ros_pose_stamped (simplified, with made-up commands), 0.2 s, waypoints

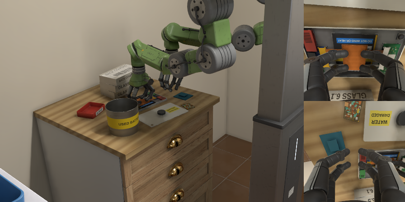R 426 4 956, 1 8 -100, 13 99 8, 18, tips 18 -17 146, 18 17 146, -18 17 147, -18 -17 146. L 513 119 900, 1 0 -100, 12 99 0, 24, tips 18 20 129, 18 -20 129, -18 -20 129, -18 20 129. Base. Camera -632 1231 1628, 63 -65 -41, -74 -67 -6
right_pose: {position: {x: 0.4262, y: 0.0038, z: 0.9560}, orientation: {x: 0.064, y: 0.997, z: 0.038, w: 0.002}}
right_gripper: {position: 0.0182}
right_thumb: {thumb_x: 0.0184, thumb_y: -0.0172, thumb_z: 0.1464}
right_index: {index_x: 0.0184, index_y: 0.0170, index_z: 0.1465}
right_middle: {middle_x: -0.0184, middle_y: 0.0172, middle_z: 0.1470}
right_ring: {ring_x: -0.0184, ring_y: -0.0171, ring_z: 0.1464}
left_pose: {position: {x: 0.5132, y: 0.1190, z: 0.8998}, orientation: {x: 0.059, y: 0.998, z: 0.000, w: 0.007}}
left_gripper: {position: 0.0235}
left_thumb: {thumb_x: 0.0185, thumb_y: 0.0197, thumb_z: 0.1293}
left_index: {index_x: 0.0184, index_y: -0.0198, index_z: 0.1291}
left_middle: {middle_x: -0.0184, middle_y: -0.0201, middle_z: 0.1294}
left_ring: {ring_x: -0.0184, ring_y: 0.0198, ring_z: 0.1295}
base: {forward: 0.0000, left: 0.0000, turn_left: 0.000}

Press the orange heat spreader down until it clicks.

right_pose: {position: {x: 0.4277, y: 0.0040, z: 0.9557}, orientation: {x: 0.064, y: 0.997, z: 0.037, w: 0.001}}
right_gripper: {position: 0.0186}
right_thumb: {thumb_x: 0.0184, thumb_y: -0.0177, thumb_z: 0.1468}
right_index: {index_x: 0.0184, index_y: 0.0177, index_z: 0.1466}
right_middle: {middle_x: -0.0184, middle_y: 0.0169, middle_z: 0.1469}
right_ring: {ring_x: -0.0184, ring_y: -0.0176, ring_z: 0.1468}
left_pose: {position: {x: 0.5116, y: 0.1188, z: 0.8840}, orientation: {x: 0.059, y: 0.998, z: 0.000, w: 0.001}}
left_gripper: {position: 0.0183}
left_thumb: {thumb_x: 0.0185, thumb_y: 0.0158, thumb_z: 0.1283}
left_index: {index_x: 0.0184, index_y: -0.0138, index_z: 0.1271}
left_middle: {middle_x: -0.0184, middle_y: -0.0131, middle_z: 0.1274}
left_ring: {ring_x: -0.0184, ring_y: 0.0138, ring_z: 0.1275}
base: {forward: 0.0001, left: -0.0001, turn_left: 0.000}
